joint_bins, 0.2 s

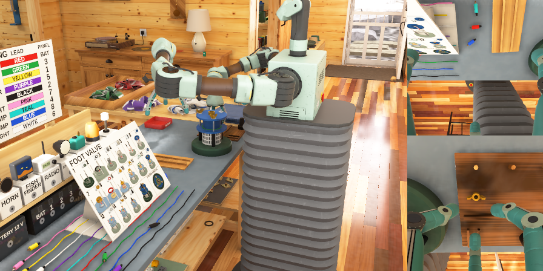R joints 83 57 -102 93 -120 86 -47, 494 -376 865, 0 0 -100, -52 -86 0, 51, tips 0 -34 147, 28 17 147, -29 17 147. L joints 96 30 -80 95 -130 128 -41, 512 135 1083, 0 0 -100, 48 -88 0, 142, tips 0 88 144, 76 -44 143, -76 -44 143. Torso joints 399. Base. Camera -234 1593 1601, 35 -86 -36, -93 -37 -1

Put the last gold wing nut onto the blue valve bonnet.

121 127 129 124 128 121 130 94 128 128 128 128 128 128 128 128 128 128 128 128 128 128 128 128 255 128 128 128 128 128 128 128 128 128 128 128 128 128
